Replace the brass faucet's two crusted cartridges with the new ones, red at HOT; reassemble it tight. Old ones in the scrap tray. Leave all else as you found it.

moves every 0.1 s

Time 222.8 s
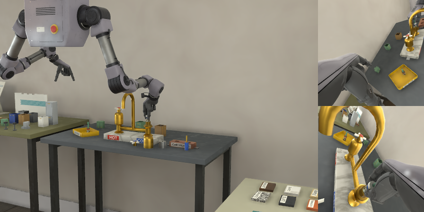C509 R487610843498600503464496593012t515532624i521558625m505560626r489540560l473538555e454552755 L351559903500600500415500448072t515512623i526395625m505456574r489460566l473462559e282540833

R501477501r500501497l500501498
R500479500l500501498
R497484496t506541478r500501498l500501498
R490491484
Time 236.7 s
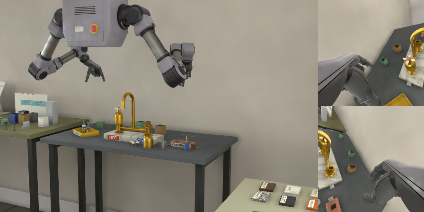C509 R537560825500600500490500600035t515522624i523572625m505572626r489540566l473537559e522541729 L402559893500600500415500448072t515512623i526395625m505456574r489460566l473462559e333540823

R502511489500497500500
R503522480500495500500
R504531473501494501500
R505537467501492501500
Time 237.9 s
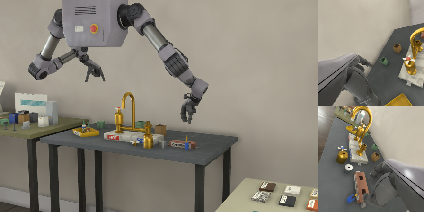C509 R543610793498600502457497590035t515522624i523572625m505572626r489540566l473537559e524528704 L402560893500600500415500448072t515512623i526395625m505456574r489460566l473462559e333540823

R501544496501492500500
R499534498501495500500
R499521499500497500500
R500510500
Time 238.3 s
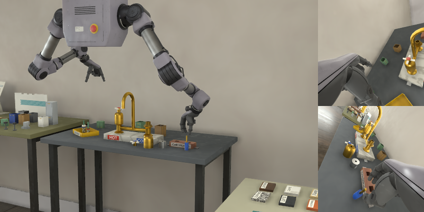C509 R543623792498600503451496587035t515522624i523572625m505572626r489540566l473537559e517538713 L402560893500600500415500448072t515512623i526395625m505456574r489460566l473462559e333540823

R501502501
hold
hold
R498507499
R497515498
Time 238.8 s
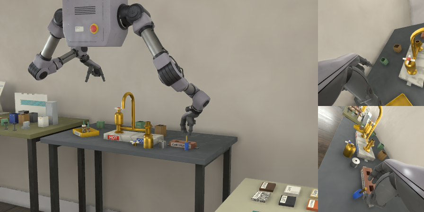C509 R543623793498600503451496587035t515522624i523572625m505572626r489540566l473537559e516539714 L402560893500600500415500448072t515512623i526395625m505456574r489460566l473462559e333540823

R498525499
R500530500
R500526501
R499518500
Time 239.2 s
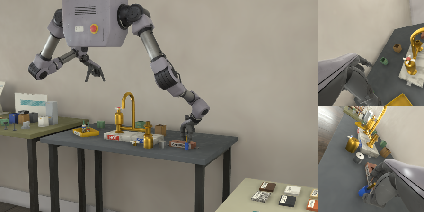C509 R542635792498600503451496587035t515522624i523572625m505572626r489540566l473537559e513544721 L402559893500600500415500448072t515512623i526395625m505456574r489460566l473462559e333540823

R500509500
hold
hold
hold
Rt500503500i500498500m500496499
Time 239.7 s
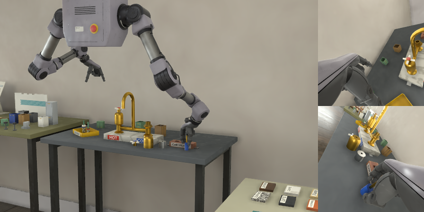C509 R542638792498600503451496587035t515522624i523572625m505572626r489540566l473537559e512545723 L402560893500600500415500448072t515512623i526395625m505456574r489460566l473462559e333540823

Rt500504500i500496500m500494499
Rm500495500
Rt500503500i500496500m500496500
Rt500503500i500496500m500496500
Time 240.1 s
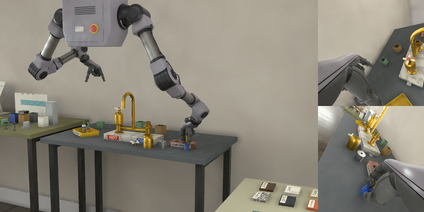C509 R542637792498600503451496587026t515526624i522568625m505566625r489540566l473537559e512545723 L402560893500600500415500448072t515512623i526395625m505456574r489460566l473462559e333540823

Ri500496500m500495500
Rt500503500i500496500m500496500
Rt499503500i500496500m500496500
Rt499503500i500496500m500495500
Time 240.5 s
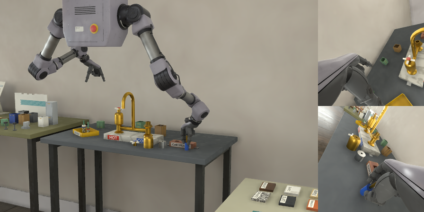C509 R542637792498600503451496587019t515529624i522563625m505561625r489540566l473537559e512545723 L402560893500600500415500448072t515512623i526395625m505456574r489460566l473462559e333540823

Rt500499500i500496500m500501500
Ri500496500m500501500
Ri500495500
Rt500508498i500498499m500495498r500500499
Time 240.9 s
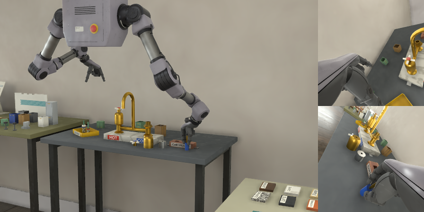C509 R542637792498600503451496587018t515527624i522560625m505562625r489540566l473537559e512545722 L402560893500600500415500448072t515512623i526395625m505456574r489460566l473462559e333540823

Rt501515496i500497498m500493497r500500497l500500498
R500498500t501512497i500498498m500494498
R500492500t501512497i500496498r500500497l500500497
R500485500t501513497i500494499m500493498r500500497
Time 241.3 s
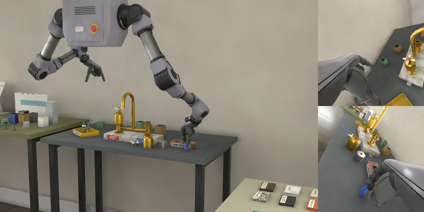C509 R542636792498600503451496587015t515530624i522560625m505560625r489540563l473537557e512544721 L402559893500600500415500448072t515512623i526395625m505456574r489460566l473462559e333540823

R500480500t501514496i499494498m500492497l500500498
R500472500t501515496i499493498m500491496r500500497l500500498
R501465499t502517495i499492497m500490495l500500498
R501461500t502519494i499491497m500489495r500501497l500501498
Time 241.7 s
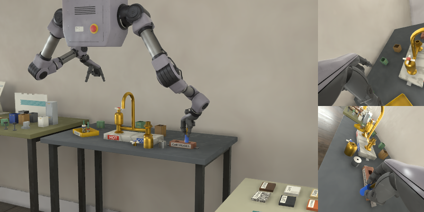C509 R542624792498600503451497587014t515531624i522559625m505560625r489540560l473537554e516539713 L402559893500600500415500448072t515512623i526395625m505456574r489460566l473462559e333540823

R500461501500500500500t502520493l500501498
R499467501r500501498l500501498
R499477500r500501498
R500488500
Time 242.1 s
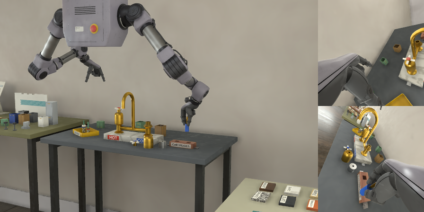C509 R542610792499600503451497587013t515531624i522559625m505560625r488541557l473538552e523529706 L402560893500600500415500448072t515512623i526395625m505456574r489460566l473462559e333540823

R500496500r500501499l500501499
hold
hold
hold
B499504500
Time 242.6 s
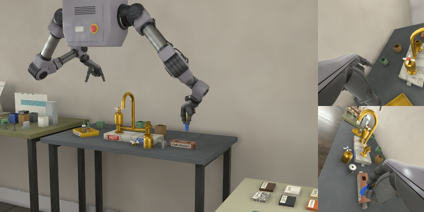C509 R542609792498600503451497587013t515531624i522559625m505560625r488542556l472539551e524528705 L402560893500600500415500448072t515512623i526395625m505456574r489460566l473462559e333540823

B497513500
B493527500
B490540500
B487549500
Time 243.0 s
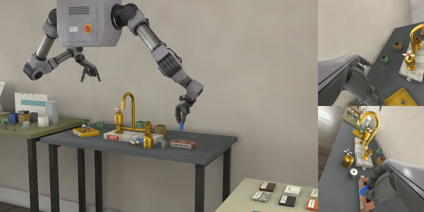C509 R535609794498600503451497587013t515531624i522559625m505560625r488542556l472539551e514528708 L395560895500600500415500448072t515512623i526395625m505456574r489460566l473462559e323540825

B485556500
B484558500
B485556499
B487550499
